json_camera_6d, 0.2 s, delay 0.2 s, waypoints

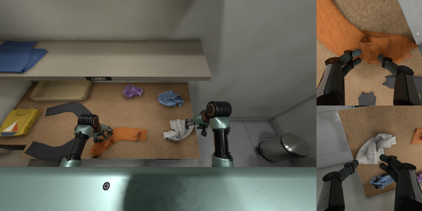R 201 121 686, -17 45 88, -98 -18 -10, 49, tips 0 -34 146, 12 32 146, -12 32 146. L -346 206 783, -2 55 83, -66 62 -42, 38, tips 0 28 145, 12 -27 146, -12 -27 147. Base. Head 0 58. Camera 1618, 0 -53 -85
{"right": {"position": [0.201, 0.121, 0.686], "rotation": [-0.108, 0.877, -0.468, -0.979, -0.176, -0.103], "gripper": 0.049, "thumb": [0.000, -0.034, 0.146], "index": [0.012, 0.032, 0.146], "middle": [-0.012, 0.032, 0.146]}, "left": {"position": [-0.346, 0.206, 0.783], "rotation": [0.752, 0.557, -0.352, -0.659, 0.622, -0.423], "gripper": 0.038, "thumb": [0.000, 0.028, 0.145], "index": [0.012, -0.027, 0.146], "middle": [-0.012, -0.027, 0.147]}, "base": [0.000, 0.000, 0.000], "head": [0.001, 1.012]}

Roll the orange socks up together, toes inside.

{"right": {"position": [0.201, 0.122, 0.685], "rotation": [-0.108, 0.877, -0.468, -0.979, -0.176, -0.104], "gripper": 0.049, "thumb": [0.000, -0.034, 0.146], "index": [0.012, 0.032, 0.146], "middle": [-0.012, 0.033, 0.146]}, "left": {"position": [-0.343, 0.204, 0.790], "rotation": [0.752, 0.558, -0.351, -0.659, 0.637, -0.400], "gripper": 0.037, "thumb": [0.000, 0.029, 0.145], "index": [0.012, -0.026, 0.146], "middle": [-0.012, -0.026, 0.147]}, "base": [0.000, 0.000, 0.000], "head": [0.000, 1.011]}
